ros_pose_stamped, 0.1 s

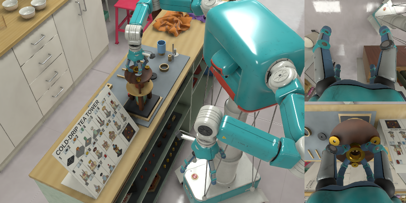R 426 -275 1081, 0 0 -100, 100 0 0, 38, tips 0 -25 123, 26 0 122, 0 27 123, -26 0 123. L 405 398 1213, 0 0 -100, 0 -100 0, 126, tips 0 73 123, 73 0 123, 0 -73 123, -73 0 123. Base. Camera 710 884 2118, -20 -65 -73, -94 34 -5
right_pose: {position: {x: 0.4256, y: -0.2748, z: 1.0808}, orientation: {x: 0.708, y: 0.706, z: 0.002, w: 0.002}}
right_gripper: {position: 0.0385}
right_thumb: {thumb_x: 0.0000, thumb_y: -0.0249, thumb_z: 0.1227}
right_index: {index_x: 0.0258, index_y: 0.0000, index_z: 0.1222}
right_middle: {middle_x: 0.0000, middle_y: 0.0270, middle_z: 0.1225}
right_ring: {ring_x: -0.0261, ring_y: 0.0000, ring_z: 0.1225}
left_pose: {position: {x: 0.4050, y: 0.3981, z: 1.2132}, orientation: {x: -1.000, y: -0.001, z: 0.002, w: 0.001}}
left_gripper: {position: 0.1261}
left_thumb: {thumb_x: 0.0000, thumb_y: 0.0727, thumb_z: 0.1231}
left_index: {index_x: 0.0728, index_y: 0.0000, index_z: 0.1231}
left_middle: {middle_x: 0.0000, middle_y: -0.0728, middle_z: 0.1231}
left_ring: {ring_x: -0.0728, ring_y: 0.0000, ring_z: 0.1231}
base: {forward: 0.0000, left: 0.0000, turn_left: 0.000}

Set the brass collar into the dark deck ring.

right_pose: {position: {x: 0.4236, y: -0.2759, z: 1.0685}, orientation: {x: 0.708, y: 0.706, z: 0.001, w: 0.002}}
right_gripper: {position: 0.0235}
right_thumb: {thumb_x: 0.0000, thumb_y: -0.0082, thumb_z: 0.1153}
right_index: {index_x: 0.0031, index_y: 0.0000, index_z: 0.1116}
right_middle: {middle_x: 0.0000, middle_y: 0.0026, middle_z: 0.1121}
right_ring: {ring_x: -0.0034, ring_y: 0.0000, ring_z: 0.1120}
left_pose: {position: {x: 0.4049, y: 0.3979, z: 1.2133}, orientation: {x: -1.000, y: -0.001, z: 0.002, w: 0.001}}
base: {forward: -0.0001, left: 0.0000, turn_left: 0.000}
